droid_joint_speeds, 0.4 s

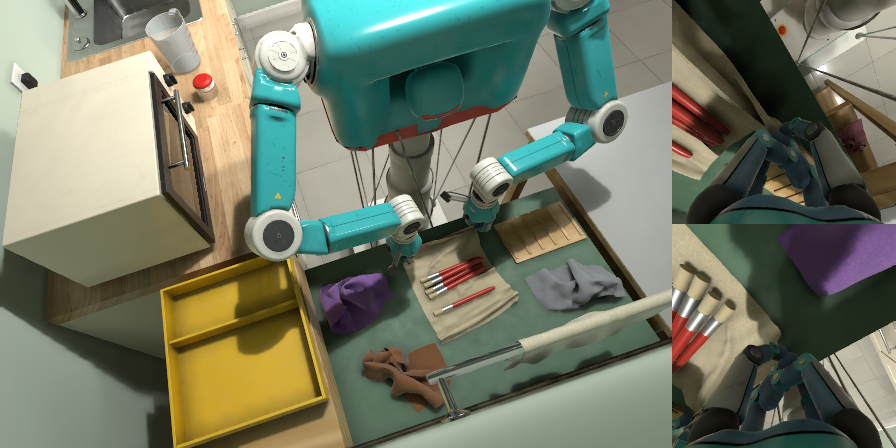R joints 57 33 -97 111 52 -70 -90, 278 -117 789, 0 0 -100, -99 -16 0, 0, tips 0 -3 120, -17 0 78, 0 8 122, 11 0 101. L joints 27 23 -68 111 32 -96 92, 252 90 790, 1 1 -100, -97 -22 -1, 0, tips 0 3 119, -18 0 77, 0 -9 123, 11 0 98. Torso joints 539. Base. Camera 670 -264 1773, -48 0 -88, 25 96 -14

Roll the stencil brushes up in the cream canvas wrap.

[0.05, 0.04, 0.14, 0.03, 0.13, -0.10, 0.21, 1.00, 0.000, 0.000, 0.000, 0.000, 0.000, 0.000, 0.000, 0.000, 0.000, 0.000, 0.000, 0.000, 0.15, 0.05, 0.04, 0.06, 0.17, -0.05, -0.25, 1.00, 0.000, 0.000, 0.000, 0.000, 0.000, 0.000, 0.000, 0.000, 0.000, 0.000, 0.000, 0.000, 0.000, 0.000, 0.000, 0.000]
